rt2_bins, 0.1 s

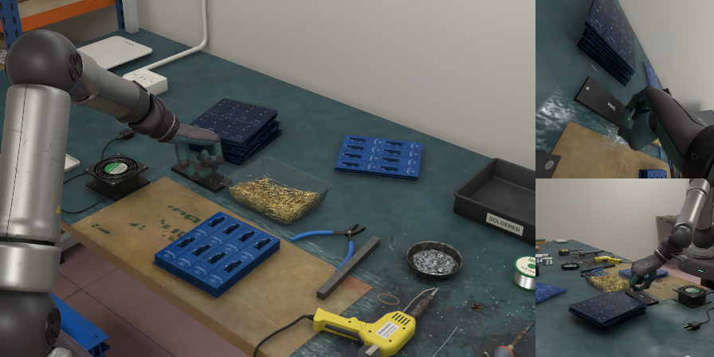R 614 217 17, 2 -35 -94, 99 -14 7, 0, tips 18 41 107, 19 52 108, 7 44 70, -10 41 62, -21 40 56. Base. Camera -263 -746 821, 63 57 -53, 67 -74 -1

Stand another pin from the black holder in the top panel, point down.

0 128 128 130 128 128 128 255 128 128 128 128 128 128 128 128 127 128 128 127 128 128 127 128 128 128
